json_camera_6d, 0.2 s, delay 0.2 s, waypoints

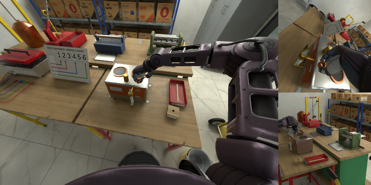R -5 -73 559, 0 61 79, -86 -40 31, 15, tips 12 24 105, 20 52 106, 5 52 105, -8 34 50, -17 33 45. Base. Camera 652, 0 -61 -79
{"arm": {"position": [-0.005, -0.073, 0.559], "rotation": [-0.505, 0.684, -0.526, -0.863, -0.401, 0.308], "gripper": 0.015, "thumb": [0.012, 0.024, 0.105], "index": [0.020, 0.052, 0.106], "middle": [0.005, 0.052, 0.105], "ring": [-0.008, 0.034, 0.050], "little": [-0.017, 0.033, 0.045]}, "base": [0.000, 0.000, 0.000]}

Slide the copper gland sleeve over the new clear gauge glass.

{"arm": {"position": [-0.051, -0.038, 0.535], "rotation": [-0.166, 0.781, -0.602, -0.986, -0.133, 0.101], "gripper": 0.000, "thumb": [0.014, 0.036, 0.102], "index": [0.018, 0.043, 0.103], "middle": [0.005, 0.049, 0.103], "ring": [-0.009, 0.035, 0.048], "little": [-0.018, 0.034, 0.044]}, "base": [0.000, 0.000, 0.000]}
